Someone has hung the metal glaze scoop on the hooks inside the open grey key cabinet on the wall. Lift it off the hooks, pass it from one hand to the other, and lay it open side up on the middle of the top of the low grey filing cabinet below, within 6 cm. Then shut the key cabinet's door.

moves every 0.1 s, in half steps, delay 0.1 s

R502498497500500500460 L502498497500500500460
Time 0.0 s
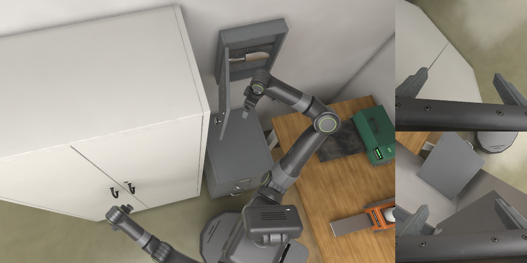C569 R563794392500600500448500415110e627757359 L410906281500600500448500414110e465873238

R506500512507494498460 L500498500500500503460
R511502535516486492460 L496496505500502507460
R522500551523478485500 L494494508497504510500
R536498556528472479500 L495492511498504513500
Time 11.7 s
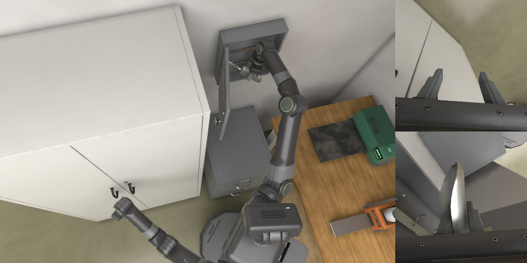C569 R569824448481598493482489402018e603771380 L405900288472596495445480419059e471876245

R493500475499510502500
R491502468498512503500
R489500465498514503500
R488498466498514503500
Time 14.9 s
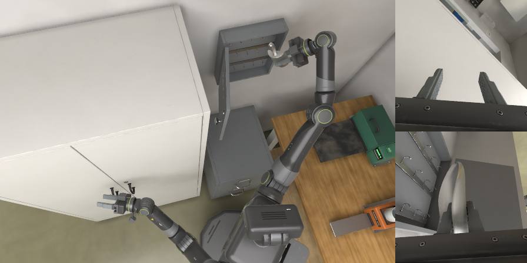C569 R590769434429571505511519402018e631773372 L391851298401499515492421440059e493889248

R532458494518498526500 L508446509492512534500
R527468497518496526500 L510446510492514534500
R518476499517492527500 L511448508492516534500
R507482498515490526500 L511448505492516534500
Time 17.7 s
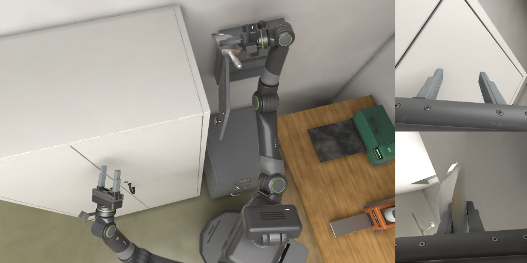C569 R523716414403524497524595479018e574769384 L430751313514460590584457467059e444835232

R455444450523514489500 L568420515475498521500
R457448444524514488500 L571420512475496521500
R458456442522514484500 L572420511475494521500
R459464440521514481500 L572422511475492521500
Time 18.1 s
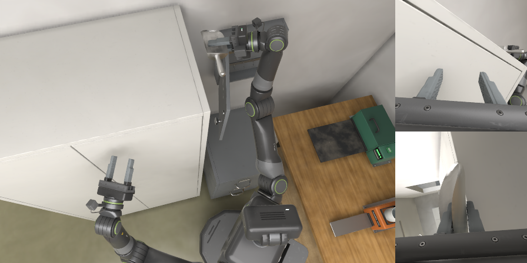C569 R514706406405530510529595491018e565755372 L442735317518478596590465475059e444811241

R463472438521512481500 L571422508475490521500
R463478438521510481500 L571422508475490521500
R464486441520510480500 L572424506475490521500
R465494442519508477500 L575426506475490521500
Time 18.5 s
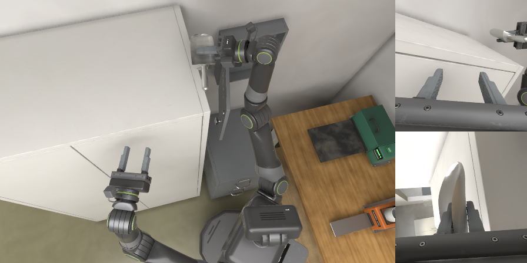C569 R504698392413541526544590505018e558744357 L459716320513503599597477488059e453785248

R465500442519506477500 L576430504475488521500
R465504442519506477500 L581434505475488521500
R467508454515504479500 L576450508476490519500
R469510465513502482500 L567468514481490516500
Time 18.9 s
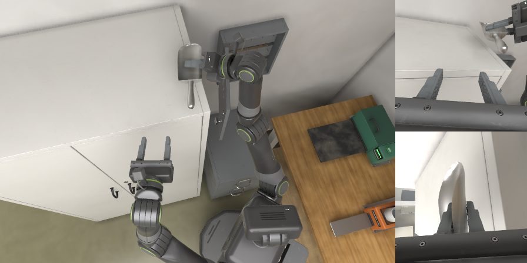C569 R495698380423551537559579514018e553739343 L475701322503524597600492499059e473758253

R478510479508502489500 L543482512487492511500
L516492505
R497502498
hold
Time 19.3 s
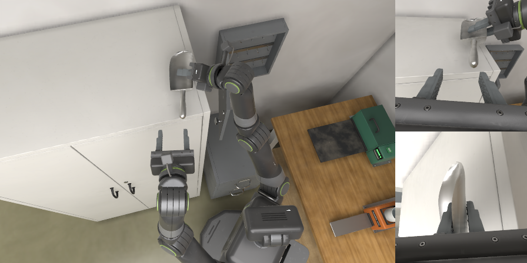C569 R491699376428556542567572518018e552736336 L486696325496535594600500505059e487747254

hold
hold
R509496492
R510496490 L507498490
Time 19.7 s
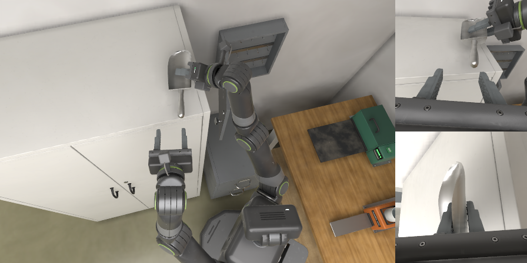C569 R490700376428556542567572518018e552736336 L484697325495534594600500505059e487747254

R508498489 L506498492
R504500491 L502498494
L501500496
hold
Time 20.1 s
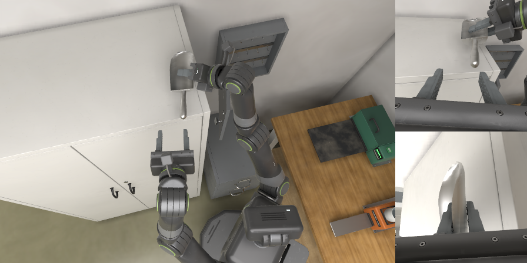C569 R491699375428555542566572518018e552736336 L486696325495534594600500505059e487747254

hold
hold
R494508501
R482518507498502499500
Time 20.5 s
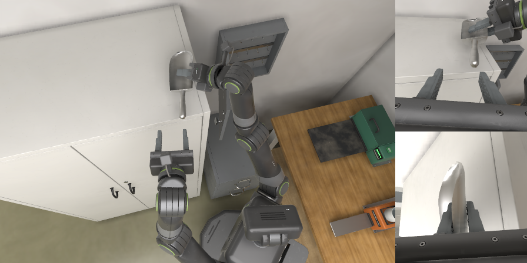C569 R490699375428556542567572518018e552736336 L485696325495534594600500505059e487747254

R476524512496502499500
R476524512496502499500
R481524509496502499500
R488520503
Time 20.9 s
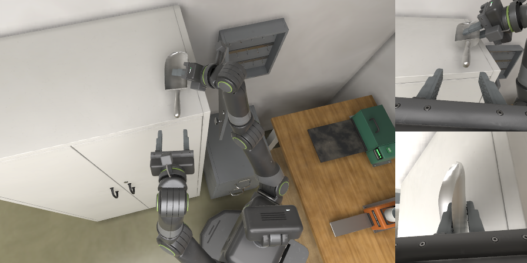C569 R486704379429557541567572516018e548739339 L485696325495534594600500505059e487747254

R496516499
R501512496500500500510
R504504495
R504496495500500500520 L502498494
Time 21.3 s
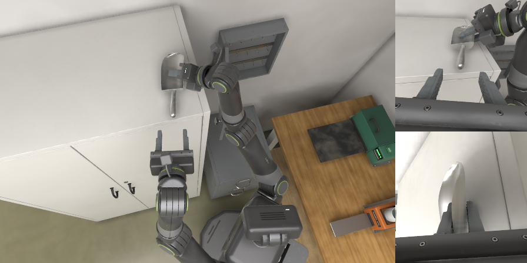C569 R483707380429558541567572515018e543744343 L485696325496534594600500505059e487747254

R504492495
R504492495
R505496496
R506496495
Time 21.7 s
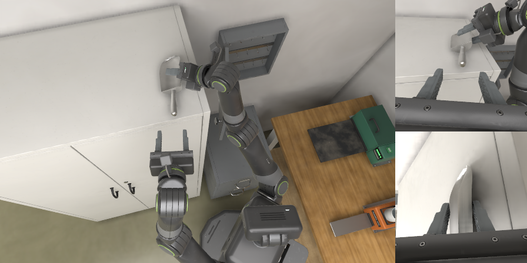C569 R483706380429558541568572515038e545742341 L485696324495534594600500505059e487747254

R510492490
R518484486502500501500
R524476481502500504500
R528472479502500504500
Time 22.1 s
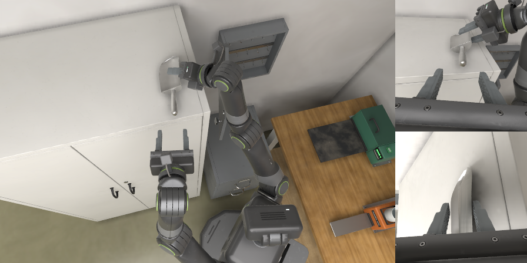C569 R485705379429558541567572515038e548739339 L485696325496534594600500505059e487747254

R531470478502500504500
R530474480
R518486486502500501500e509492492
R506496492502500501500e490506507
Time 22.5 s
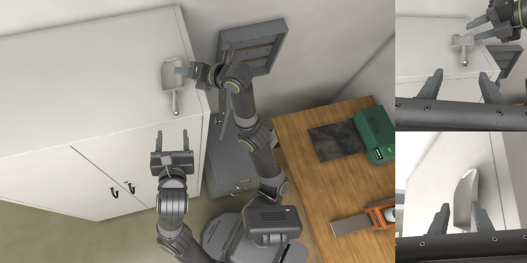C569 R491698376428555542565574516038e555734334 L485696324495534594600500505059e487747254

hold
hold
hold
hold
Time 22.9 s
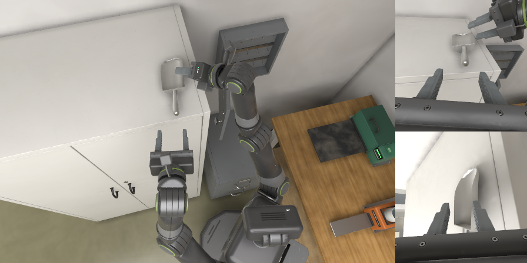C569 R491698375428555542565574516038e554735334 L485696325496534594600500505059e486747254

hold
hold
hold
hold
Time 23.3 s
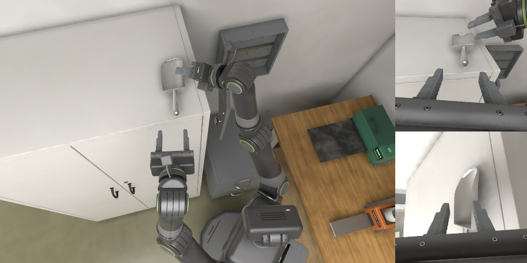C569 R492697375427554542565574516038e554735334 L486696324495534594600500505059e487747254

R511492495496498505497 L501512523500498500500
R526482492492496511500 L503524550
R543474489488494516500 L510532564500496500500
R548472488487492518500 L511532570500496500492
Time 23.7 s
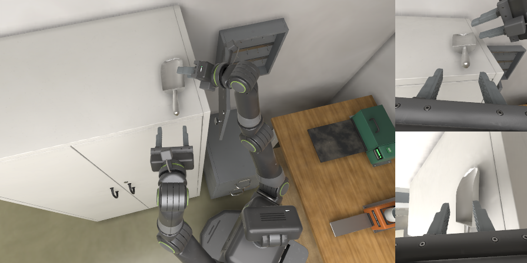C569 R493695374425553540562577515037e555734335 L485699330495534594600500506059e487749257

R553468485484490518500 L507532572500496500500
R553468482485490517500 L503530567500496500484
R547474480489492515500 L500522550502496501500
R536480482492494511500 L497514535503496500500
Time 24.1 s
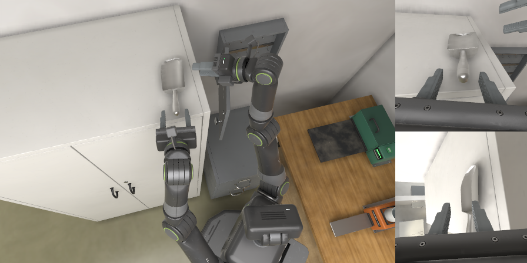C569 R504689373416546529550586509035e562733339 L486706346492535593600500509059e491753265

R515490486 L494508515
L497504500
R499500492500500500500
R502500494 L502500494500500500460
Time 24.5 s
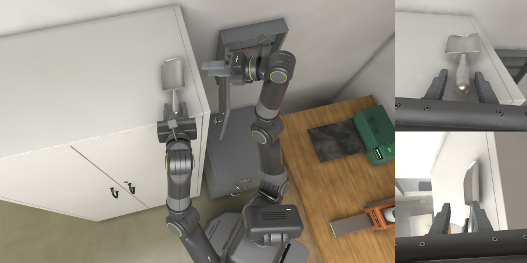C569 R509686371413543525545589507035e564733340 L486708352490534594599499511043e492755267

L504498495500500500460
L505498496499500502470
hold
L503496492502500501500
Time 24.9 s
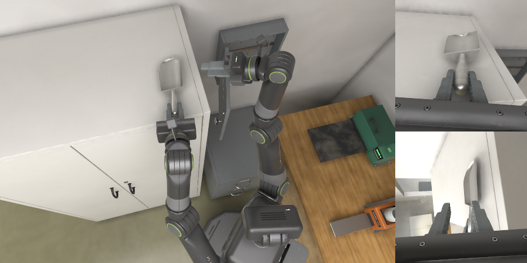C569 R509686371413543525545589507035e564733341 L485708352490534593599500511022e493754267

L500478490504502505500
L497460490505504511500
L501456488507506520500
L502462487510508527500
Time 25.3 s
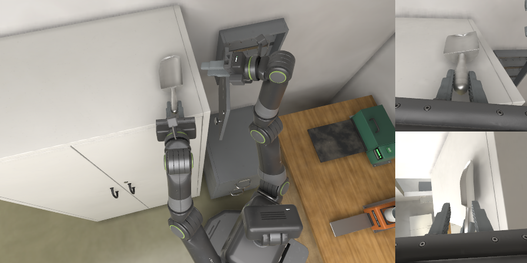C569 R509686371413543525545589507035e563733341 L485704352490533594600504509022e496750265

L499468492511510533500
R500500497 L495474494511512533500
L496480495511510533500
L495482494510508534500
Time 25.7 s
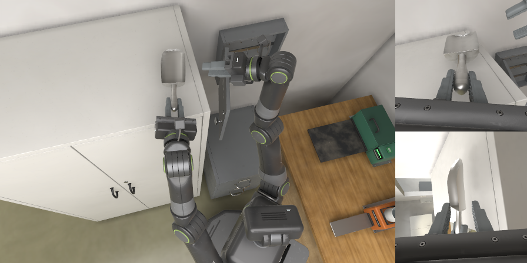C569 R509686371413542525545589507035e564733341 L485697351491524597596526502022e498748263

L498484493510508534500
L503484490511508533500
L503488490511508533500
L502490491508508533500
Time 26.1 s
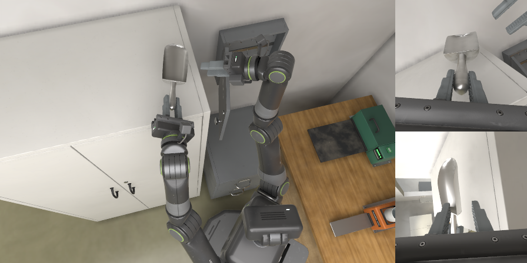C569 R509686371413543525545589507035e563733341 L484694351492515599587550499022e493751264

L500492493507506528500
L502492491506504522500
L500496493505502514500
L502498494
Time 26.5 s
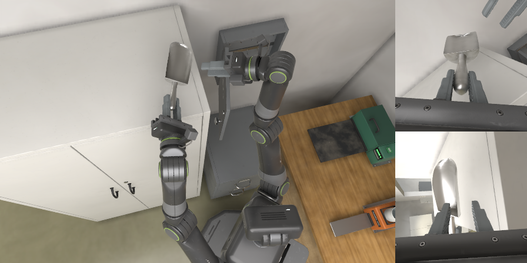C569 R509686371413542525545589507035e564733341 L484692350494509599575566498022e490753264

hold
hold
hold
hold
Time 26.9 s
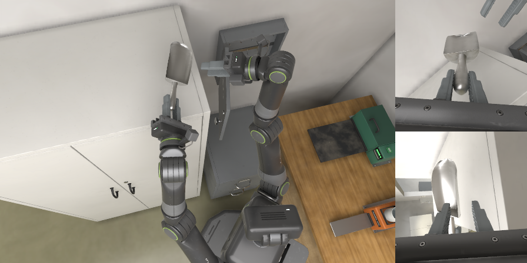C569 R509686371413543525545589507035e564733341 L484692350494508600572569499022e489754265

R499500494 L501500496
R496500495 L498500496
R498500496
hold
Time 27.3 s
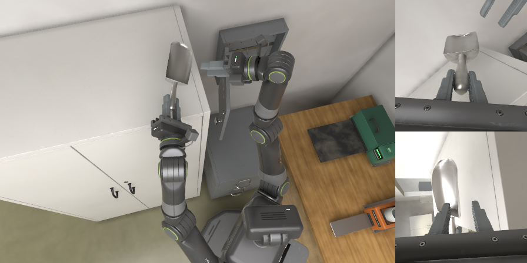C569 R508686371413543525545589507035e563733341 L484692350494508599573569499022e489754265

L502498494
hold
R498502496 L505498496502500501500
R484510508500502500500 L510496503500502507500
R471518519 L514496508501502513500
